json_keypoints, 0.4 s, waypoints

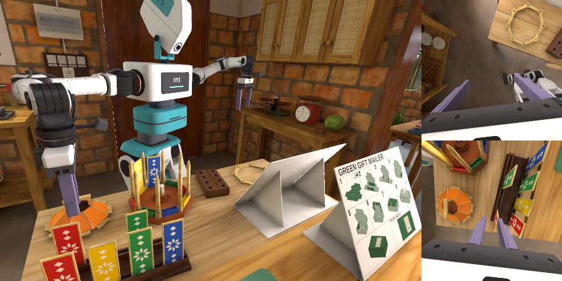R 358 -621 194, -1 2 -100, 88 -47 -2, 32. L 350 375 300, 0 0 -100, 0 -100 0, 128. Base. Camera 849 -808 538, -48 80 -35, 84 53 6
{"right": {"points": [359.6, -622.4, 313.7, 335.4, -608.2, 194.1, 381.6, -632.9, 193.3]}, "left": {"points": [349.7, 374.9, 420.1, 349.9, 300.8, 300.1, 349.8, 448.8, 300.0]}, "base": [0.0, 0.0, 0.000]}

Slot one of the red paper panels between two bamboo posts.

{"right": {"points": [368.9, -651.0, 310.0, 346.3, -636.8, 190.1, 390.3, -665.3, 189.9]}, "left": {"points": [350.0, 374.9, 420.0, 350.0, 300.9, 300.0, 350.0, 448.9, 299.9]}, "base": [-0.1, 0.0, 0.000]}
